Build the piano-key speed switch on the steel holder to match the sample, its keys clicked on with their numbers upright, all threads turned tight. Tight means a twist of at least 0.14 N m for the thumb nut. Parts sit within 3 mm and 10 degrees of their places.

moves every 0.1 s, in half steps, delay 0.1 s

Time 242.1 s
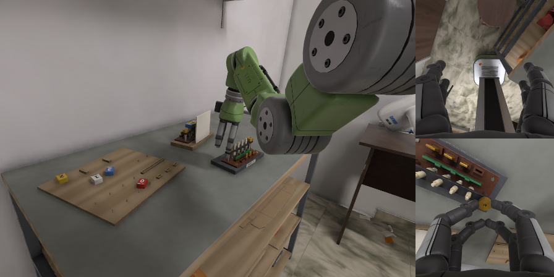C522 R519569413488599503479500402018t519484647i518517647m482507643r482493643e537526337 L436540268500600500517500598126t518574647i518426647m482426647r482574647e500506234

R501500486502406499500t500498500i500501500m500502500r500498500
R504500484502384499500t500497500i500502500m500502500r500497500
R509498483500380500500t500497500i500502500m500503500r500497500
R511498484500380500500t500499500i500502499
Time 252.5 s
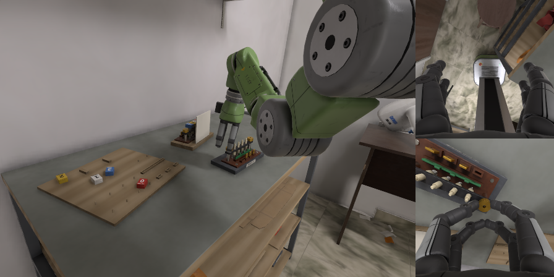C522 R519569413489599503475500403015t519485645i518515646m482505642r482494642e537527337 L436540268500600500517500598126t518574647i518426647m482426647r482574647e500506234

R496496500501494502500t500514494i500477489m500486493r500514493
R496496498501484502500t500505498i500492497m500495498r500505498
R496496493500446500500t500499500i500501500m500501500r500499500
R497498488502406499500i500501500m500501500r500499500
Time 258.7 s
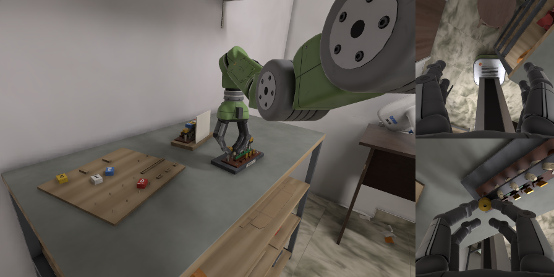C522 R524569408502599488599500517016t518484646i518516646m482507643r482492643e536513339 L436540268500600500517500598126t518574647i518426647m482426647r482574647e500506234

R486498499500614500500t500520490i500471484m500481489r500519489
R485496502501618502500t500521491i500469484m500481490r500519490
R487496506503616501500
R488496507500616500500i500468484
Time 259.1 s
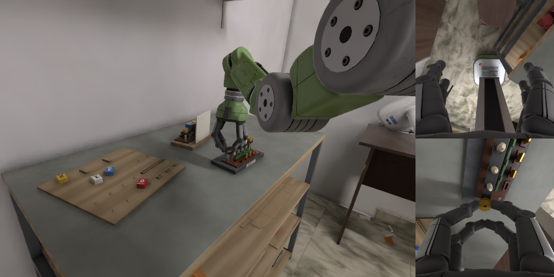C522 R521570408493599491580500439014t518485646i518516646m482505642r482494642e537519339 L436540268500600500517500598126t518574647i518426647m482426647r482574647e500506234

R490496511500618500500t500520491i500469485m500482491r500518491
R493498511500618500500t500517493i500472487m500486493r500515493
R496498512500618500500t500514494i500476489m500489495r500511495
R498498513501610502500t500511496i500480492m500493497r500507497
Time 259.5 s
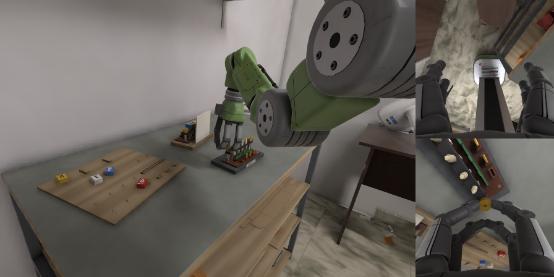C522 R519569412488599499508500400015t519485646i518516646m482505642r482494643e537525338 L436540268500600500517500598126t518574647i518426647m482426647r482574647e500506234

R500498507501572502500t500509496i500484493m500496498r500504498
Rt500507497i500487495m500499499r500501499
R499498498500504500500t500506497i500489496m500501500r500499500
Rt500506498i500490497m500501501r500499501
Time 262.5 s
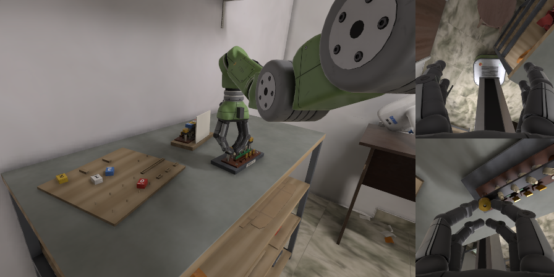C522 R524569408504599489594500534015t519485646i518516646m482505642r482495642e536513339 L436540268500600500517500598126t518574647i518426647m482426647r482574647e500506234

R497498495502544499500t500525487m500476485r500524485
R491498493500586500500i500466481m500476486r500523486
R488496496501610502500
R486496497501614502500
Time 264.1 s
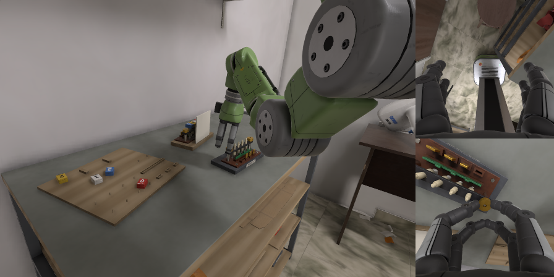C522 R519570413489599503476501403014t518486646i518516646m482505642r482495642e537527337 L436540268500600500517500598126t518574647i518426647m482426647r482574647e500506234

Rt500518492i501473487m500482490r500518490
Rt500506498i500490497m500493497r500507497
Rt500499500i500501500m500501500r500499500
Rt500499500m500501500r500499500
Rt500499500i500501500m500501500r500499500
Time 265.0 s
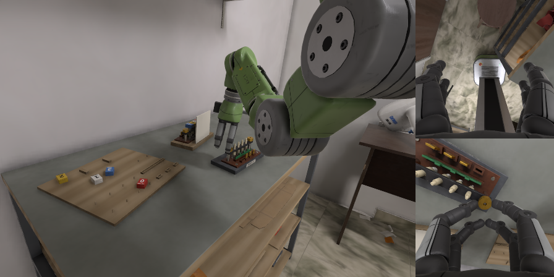C522 R519569413489599503476501403022t518481646i518519647m482509643r482491643e537527337 L436540268500600500517500598126t518574647i518426647m482426647r482574647e500506234

Rt500499500i500500499m500507502r500493502
R502498496500492500500i500499500m500508503r500492503
R501500490500452500500m500508503r500493503
R501500486500408500500i500500501r500495502
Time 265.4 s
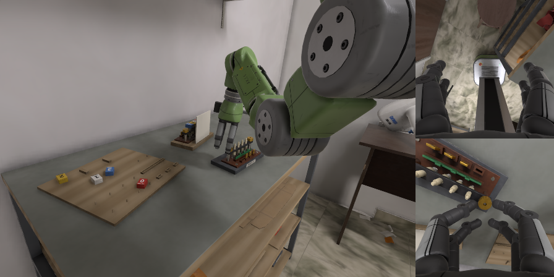C522 R519569412489599502489501401024t518480646i518520646m482517646r482483646e537526337 L436540268500600500517500598126t518574647i518426647m482426647r482574647e500506234

R503498482500384500500
R509496483500380500500m500502500
R511498484500378500500r500499500
R512498486500378500500m500501500
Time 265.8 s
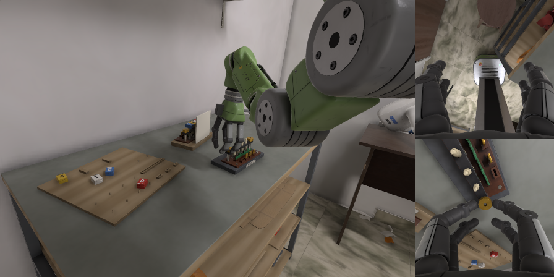C522 R520569409491599493567500425025t518480646i518520647m482520646r482480647e537521339 L436540268500600500517500598126t518574647i518426647m482426647r482574647e500506234

R514498489500380500500
R516498492500378500500
R517498497500378500500
R517498497500386500500
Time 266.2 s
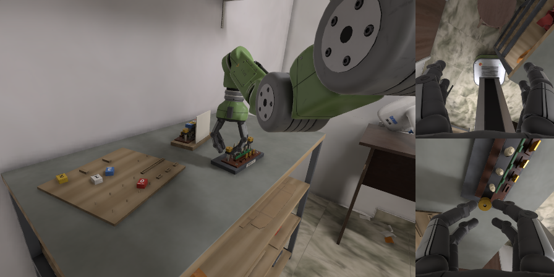C522 R523569408500599488600500502025t518480646i518520647m482520646r482480646e536515339 L436540268500600500517500598126t518574647i518426647m482426647r482574647e500506234

R512498497500426500500
hold
R502498499
hold
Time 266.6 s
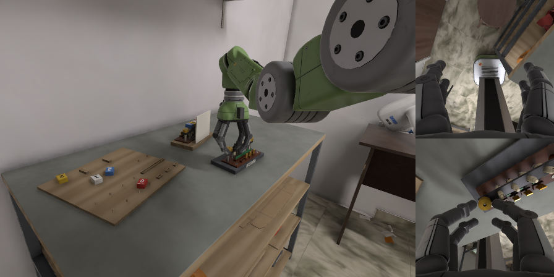C522 R525569408504599489594500534025t518480646i518520647m482520646r482480646e536513339 L436540268500600500517500598126t518574647i518426647m482426647r482574647e500506234

Rt500502500i500496499m500498500r500502500
Rt500508500i500494499m500496500r500505500
Rt500504500m500496500
Rt500504500i500499500m500496500r500505500
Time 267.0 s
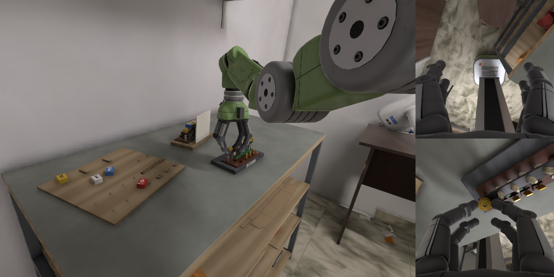C522 R524569408504599489594500534018t518483647i518518647m482517646r482484647e536513339 L436540268500600500517500598126t518574647i518426647m482426647r482574647e500506234

Rt500499500m500496500r500505500
Rm500496500r500505500
Rm500496500
Rt500511496i500486495m500489495r500511495
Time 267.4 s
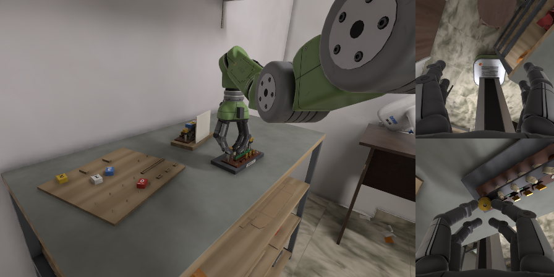C522 R525569408504599489594500534019t518482647i518518647m482512646r482489646e536513339 L436540268500600500517500598126t518574647i518426647m482426647r482574647e500506234

Rt500520491i500473487m500477488r500523487
Rt500526487i500465481m500471482r500530481
R501498497500506500500i500466481m500476485r500524485
R496498498500536500500i500466481m500476486r500524485
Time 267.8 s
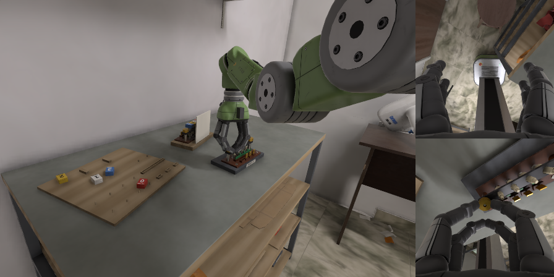C522 R524569408504599489595500533014t518485646i518516646m482506643r482496643e536513339 L436540268500600500517500598126t518574647i518426647m482426647r482574647e500506234

R492498498500570500500
R490498499502590499500
R489498497500590500500
R491498493500572500500
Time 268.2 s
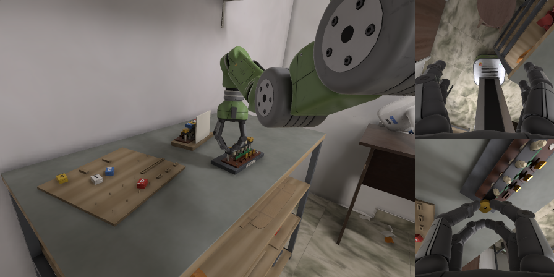C522 R522569409498599489598500478012t518487645i518515646m482506643r482496643e536516340 L436540268500600500517500598126t518574647i518426647m482426647r482574647e500506234

R492498491501546502500
R497498490501524502500
R497498490
hold
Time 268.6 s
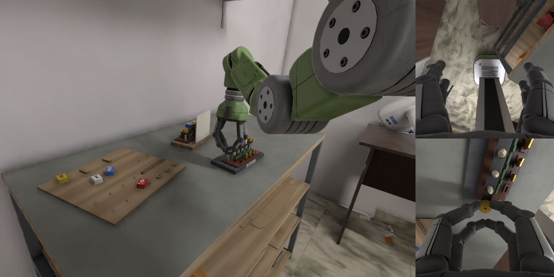C522 R522569409495599490591500458012t518487645i518515646m482506643r482496643e537518339 L436540268500600500517500598126t518574647i518426647m482426647r482574647e500506234

hold
Rt501517492i500474487m500482490r500518490
Rt500506498i500490497m500493497r500507497
Rt500499500i500501500m500501500r500499500
Rt500499500i500501500m500501500r500499500
Rt500499500i500501500m500501500r500499500
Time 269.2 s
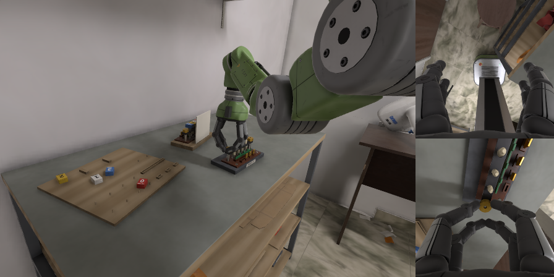C522 R521569408495599490591500458018t518485646i518519647m482508643r482494643e537518339 L436540268500600500517500598126t518574647i518426647m482426647r482574647e500506234

Rt500498499i500500499m500502499r500498499
Rt500496500i500502499m500503500r500497500
hold
Rt500499500
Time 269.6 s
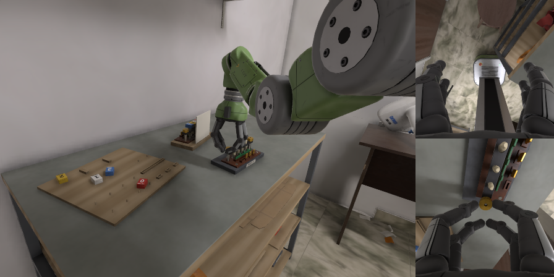C522 R521569408495599490591500458024t518481646i518521646m482510643r482491643e537518339 L436540268500600500517500598126t518574647i518426647m482426647r482574647e500506234

Rt500501500r500499500
R502498496500492500500t500501500i500499500m500505501r500493501
R507498496500456500500t500499500m500507502r500491502
R513498494500422500500t500498501m500508503r500491503
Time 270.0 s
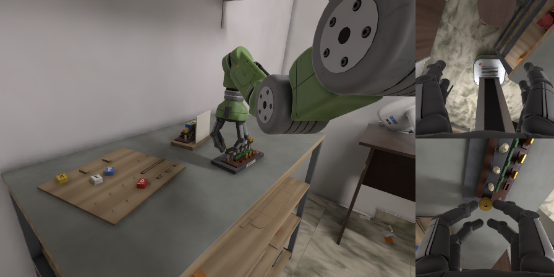C522 R522569408497599489597500476023t518481646i518520646m482515645r482485645e536517339 L436540268500600500517500598126t518574647i518426647m482426647r482574647e500506234

R510498497500436500500i500500501
R505498497
Rm500502500r500498500
hold
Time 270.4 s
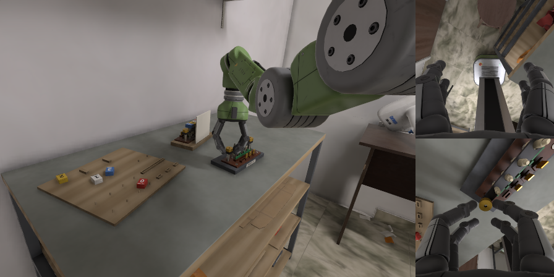C522 R523569408499599488600500496024t518480647i518520647m482520646r482480646e536515339 L436540268500600500517500598126t518574647i518426647m482426647r482574647e500506234

Rt501503500i500497500m500498500r500502500
R502498496t501505500i500494500m500496501r500504501
Rt500505500
R502498496t500505500i500499500m500495500r500505500
Rt500500499i500500499m500494499r500506499
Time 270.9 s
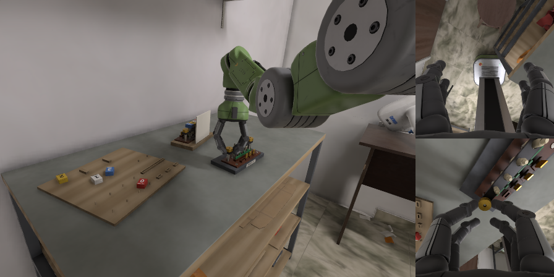C522 R523569408499599488600500496019t518483648i518518648m482515647r482485647e536515339 L436540268500600500517500598126t518574647i518426647m482426647r482574647e500506234

Rt500510496i500485494m500487495r500513495
R503500498t500519491i500471487m500476488r500524488
Rt500526487i500463480m500470482r500530482
R501498497500504500500m500476485r500524485
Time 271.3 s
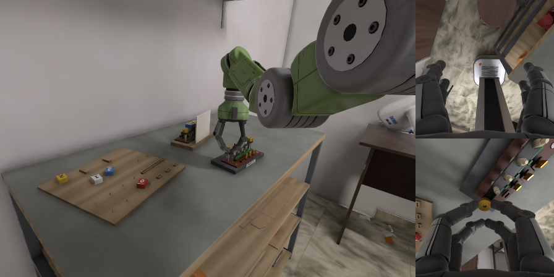C522 R523569408499599488600500496015t519484647i518515646m482505643r482495643e536515339 L436540268500600500517500598126t518574647i518426647m482426647r482574647e500506234

R498498497500522500500t500526486r500524485
R495498496500544500500t499526487
R493498497500556500500
R492498495500556500500
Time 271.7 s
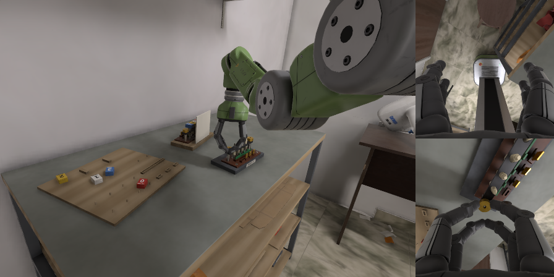C522 R522570408497599489596500472013t518486646i518515646m482505643r482495643e537517339 L436540268500600500517500598126t518574647i518426647m482426647r482574647e500506234

R494498494500546500500
R496498493498530501500
R498498492498516501500
hold
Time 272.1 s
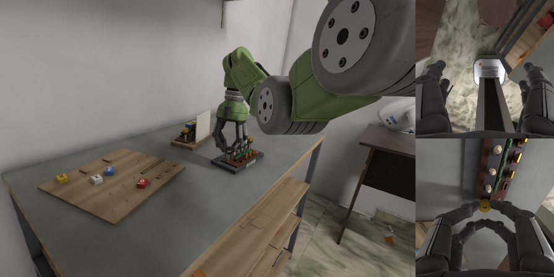C522 R521569408495599490587500451014t517486646i518515646m482505643r482495643e537518339 L436540268500600500517500598126t518574647i518426647m482426647r482574647e500506234

hold
R500498496
R500498496501506502500
R498498497501524502500
R495498499500544500500
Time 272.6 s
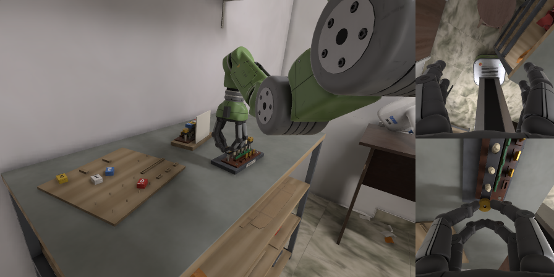C522 R521569408494599490585500448014t517486646i518515646m482505643r482495643e537519339 L436540268500600500517500598126t518574647i518426647m482426647r482574647e500506234

R494498501500556500500
R494498501500558500500
R496498500501546502500t502525487i499465480e502506496
R497498499501532502500i498465480
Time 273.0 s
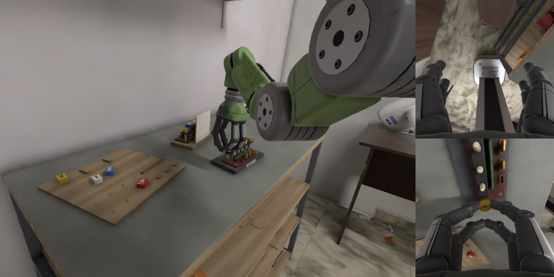C522 R520570409491599493559500419014t516485646i518515646m482505643r482495643e537521338 L436540268500600500517500598126t518574647i518426647m482426647r482574647e500506234

Rt503525487i498465480
R499498498498508501500i498465481
Ri498465480
Ri498465480
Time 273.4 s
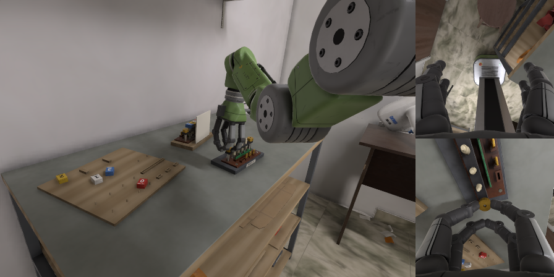C522 R520569410490599494554500416014t517485646i518516646m482505643r482495643e537521339 L436540268500600500517500598126t518574647i518426647m482426647r482574647e500506234

R501498497500506500500i498465480
R500498500500524500500i497465480
R498498504500546500500i497465480
R498498504501558502500i497465480
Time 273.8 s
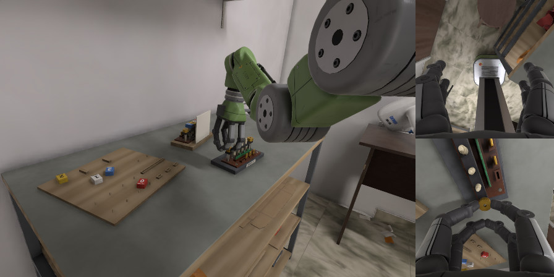C522 R519569410490599494545500411014t517485646i518516646m482505643r482495643e537522338 L436540268500600500517500598126t518574647i518426647m482426647r482574647e500506234

R496498505501558502500i497465480
R494498501501544502500t500523488i497465481
R493498500500530500500i497466481
R492498498500516500500i497466481
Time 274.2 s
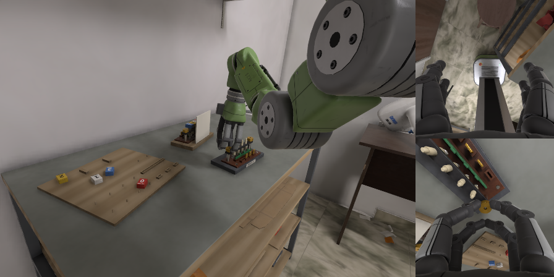C522 R521570412489599499509500400005t520491644i518511645m482505643r482495643e537525338 L437540268500600500518500598126t518574647i518426647m482426647r482574647e500506234

R487496498t499519490i497470482
Rt498515492i500473484m500475485r500525485
Rt498514493i500474485m500476486r500524486
Rt498493504i500507503m500506504r500494504
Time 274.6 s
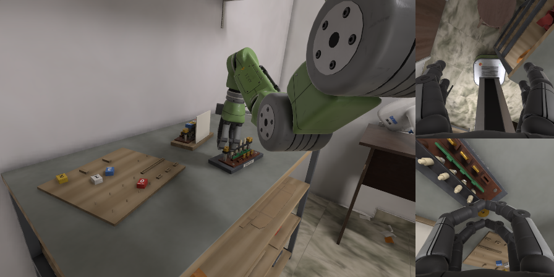C522 R520570411489599499506500400000t520496643i518506643m482505643r482495643e537525337 L436540268500600500517500598126t518574647i518426647m482426647r482574647e500506234

Rt498499501i500495499m500495499r500505499
Rt499503499i500490496m500490496r500510496
Rt499499499i500494497m500495497r500505497
Rt499490501i500507500m500507500r500493500
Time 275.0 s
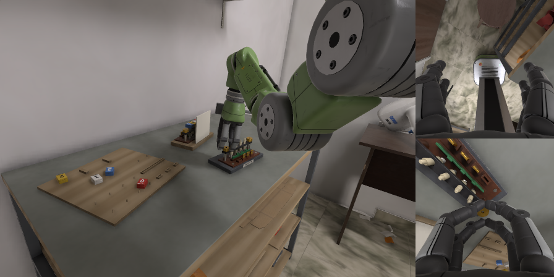C522 R520570411489599499506500400000t520494644i518507645m482506645r482494645e537525338 L437540268500600500517500598126t518574647i518426647m482426647r482574647e500506234

Rt499484503i500515502m500516502r500484502
Rt499483503i500515502m500516502r500484502
Rt499487502i500511502
Rt499495501m500505501r500495501
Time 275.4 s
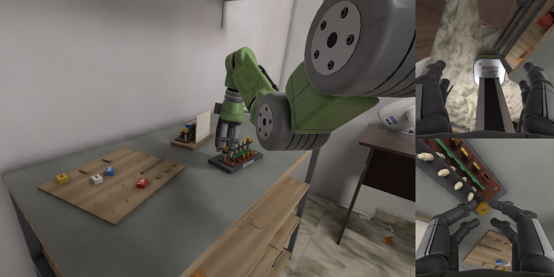C522 R518570412488599499507500400030t519476647i518521646m482522646r482478646e537525338 L436541268500600500517500598126t518574647i518426647m482426647r482574647e500506234

Rt499500500
R503494498t500502500
R495474496t500502500
R479456492
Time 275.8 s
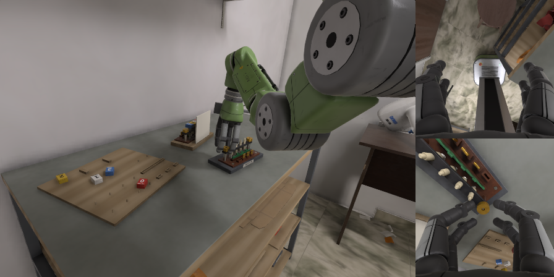C522 R518568411488599499507500400030t518477647i518522647m482523647r482477647e537524338 L436540268500600500517500598126t518574647i518426647m482426647r482574647e500506234

R439450481499504503500
R400458467500506504500
R377472455500508504500
R376488446499508505500
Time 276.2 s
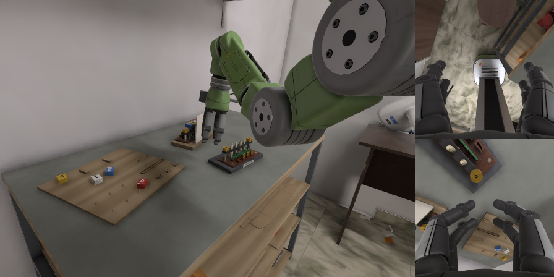C522 R500559406487599501503501400029t518477647i518522647m482523647r482477647e533523337 L436540268500600500517500598126t518574647i518426647m482426647r482574647e500506234

R378498438499508505500
R382506431500506507500
R387518425500506507500
R394528421500508507500
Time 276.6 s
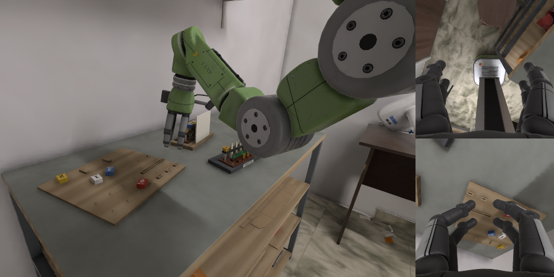C522 R476561393484599501498501400029t518477647i518522647m482523647r482477647e529526334 L436540268500600500517500598126t518574647i518426647m482426647r482574647e500506234

R406544421499508505500
R420558429499506505500
R448562449499504505500
R476552472
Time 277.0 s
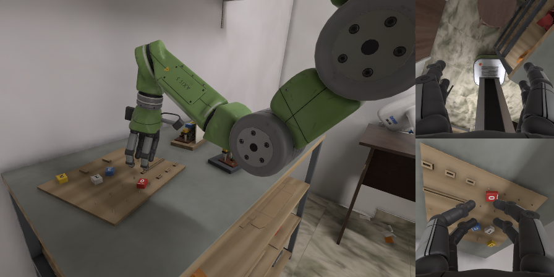C522 R459573378482598501493500400029t518477647i518522647m482523647r482477647e527531330 L436540268500600500517500598126t518574647i518426647m482426647r482574647e500506234

R494530490
hold
hold
R502500499501500502500
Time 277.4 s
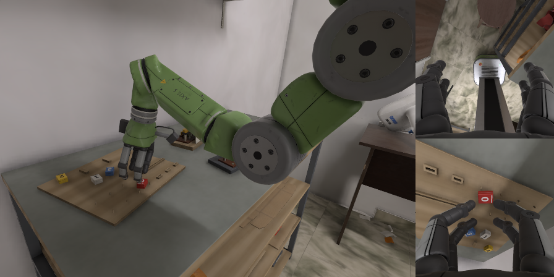C522 R458576378481598501493500400029t518477647i518522647m482523647r482477647e528533329 L436540268500600500517500598126t518574647i518426647m482426647r482574647e500506234

hold
hold
R501508497t500498500i500503500m500502500r500498500
R501516497500502500500t500497500m500503500r500497500
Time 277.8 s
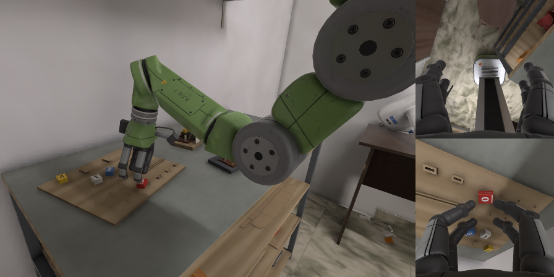C522 R458577378480598502493500400030t518477647i518523647m482523647r482477647e528533329 L436540268500600500517500598126t518574647i518426647m482426647r482574647e500506234

R503520498
R503516498
R502510499
R502504499
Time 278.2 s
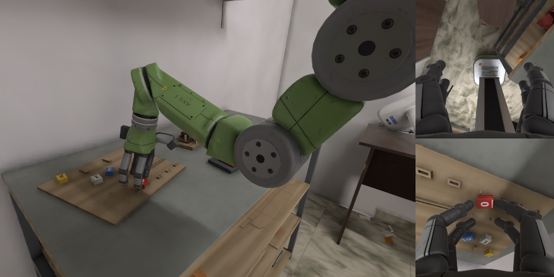C522 R458580378480598502492500400035t518474647i518525647m482525647r482475647e529533328 L436540268500600500517500598126t518574647i518426647m482426647r482574647e500506234

hold
hold
hold
R502502499t500506500i500494500m500494500r500506500
Rt500512500i500489500m500488500r500511500
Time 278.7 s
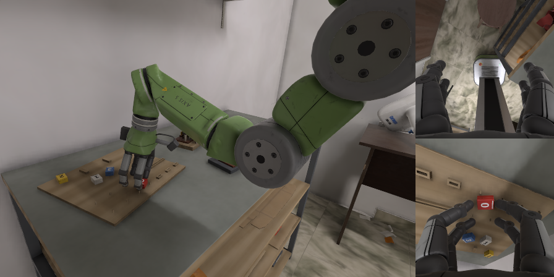C522 R458581378480598502492500400030t518477647i518523647m482523647r482477647e529534328 L436540268500600500517500598126t518574647i518426647m482426647r482574647e500506234

R502502499t500509498i500488497m500488497r500512497
Rt500500499i500499500m500498500r500502500
Rt500499499m500497500r500503500
R502494499t500515495i500482494m500486495r500514495
